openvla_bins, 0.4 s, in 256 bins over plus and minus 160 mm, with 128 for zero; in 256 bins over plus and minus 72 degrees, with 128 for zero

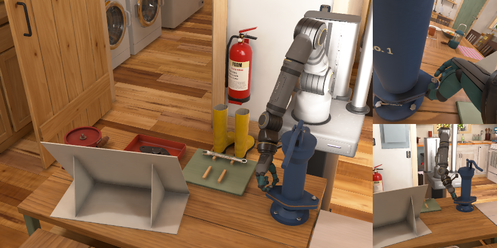R 268 207 1468, 33 93 19, -70 37 -60, 11, tips 14 22 90, 14 56 92, 5 36 62. Base. Camera 1035, -2 -85 -53

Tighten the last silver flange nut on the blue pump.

129 128 128 122 58 86 35 128 128 128 128 128 128 128 128 128 128 128 128
